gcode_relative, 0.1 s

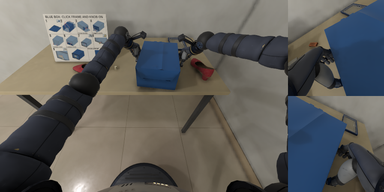R 731 -225 69, 4 24 -97, 99 -15 0, 79, tips 14 0 124, 21 93 126, 4 94 126, -13 94 122, -28 95 107. L 779 34 68, -3 -24 -97, -99 15 0, 60, tips 15 -10 124, 21 -84 125, 4 -85 125, -13 -85 122, -27 -87 109. Base. Head 0 50. Camera 128 0 458, 64 0 -77, 0 -100 0

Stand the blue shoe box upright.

T1 G91 G1 X-0.1 Y2.4 Z1.0 A0.0 B0.0 C0.0 S78.7
T2 G91 G1 X-1.2 Y-2.3 Z1.2 A0.0 B0.0 C0.0 S59.3
